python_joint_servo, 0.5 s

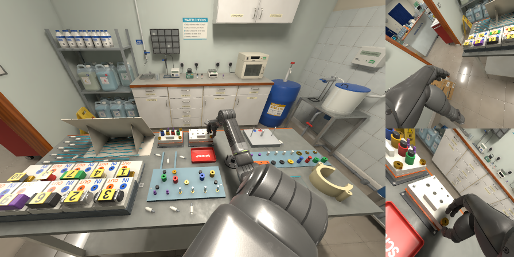R joints 10 38 36 86 30 -80 -7, 391 -635 92, -1 0 -100, 90 -45 -1, 32, tips 15 23 124, 23 70 126, 6 71 125, -10 40 66, -22 39 59. L joints 67 105 -20 100 105 -98 5, 259 522 486, 0 0 -100, -100 0 0, 96, tips 15 12 123, 21 -106 124, 4 -106 125, -13 -107 122, -28 -104 102. Torso joints 385. Base. Head -48 38. Camera 47 -64 640, 53 -59 -61, -75 -67 0
right.servo_j([0.171, 0.670, 0.630, 1.493, 0.530, -1.389, -0.131])
right.gripper.move(0.032)
right.move_thumb(0.015, 0.023, 0.124)
right.move_index(0.023, 0.070, 0.126)
right.move_middle(0.006, 0.071, 0.125)
right.move_ring(-0.010, 0.040, 0.066)
right.move_little(-0.022, 0.039, 0.059)
left.servo_j([1.161, 1.835, -0.348, 1.742, 1.831, -1.710, 0.079])
left.gripper.move(0.096)
left.move_thumb(0.015, 0.012, 0.123)
left.move_index(0.021, -0.106, 0.124)
left.move_middle(0.004, -0.106, 0.125)
left.move_ring(-0.013, -0.107, 0.122)
left.move_little(-0.028, -0.104, 0.102)
torso.move(0.385)
base.move(0.000, 0.000, 0.000)
head.move(-0.841, 0.655)

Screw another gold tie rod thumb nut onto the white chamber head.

right.servo_j([0.106, 0.730, 0.664, 1.549, 0.873, -1.503, -0.478])
right.move_thumb(0.015, 0.023, 0.125)
right.move_middle(0.007, 0.071, 0.125)
right.move_little(-0.021, 0.040, 0.058)
left.servo_j([1.160, 1.836, -0.347, 1.742, 1.831, -1.710, 0.079])
